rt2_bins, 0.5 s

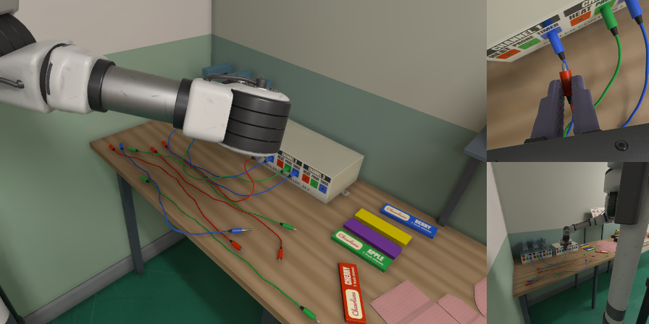R 778 -28 84, 38 -8 -92, -22 -98 0, 10. Base. Camera 152 -550 631, 61 55 -58, 70 -71 6

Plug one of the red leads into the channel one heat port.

0 151 165 110 127 127 166 255 128 128 128
